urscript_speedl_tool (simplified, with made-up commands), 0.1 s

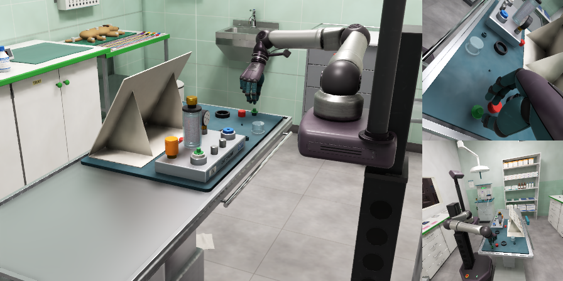R 169 558 1813, 0 100 0, -50 0 -87, 21, tips 15 29 124, 24 65 125, 6 65 125, -10 40 66, -21 39 59. Base. Camera 635, 0 37 93, 100 0 0

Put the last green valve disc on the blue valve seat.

speedl(in_tool([-0.002, -0.001, 0.070, 0.00, 0.00, 0.00]), a=5)
rq_move(199)
set_thumb([0.000, 0.000, 0.000])
set_index([0.000, 0.000, 0.000])
set_middle([0.000, 0.000, 0.000])
set_ring([0.000, 0.000, 0.000])
set_little([0.000, 0.000, 0.000])
set_base([0.000, 0.000, 0.00])
